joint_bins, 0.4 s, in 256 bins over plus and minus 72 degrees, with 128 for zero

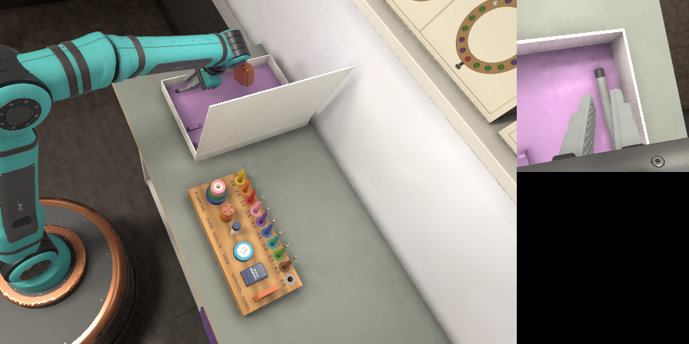R joints -1 13 100 26 85 4, 702 110 846, -27 44 -86, 23 89 39, 17. Camera 230 -516 1743, 43 25 -87, 74 -64 18

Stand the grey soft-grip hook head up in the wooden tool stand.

120 134 119 110 138 146 44
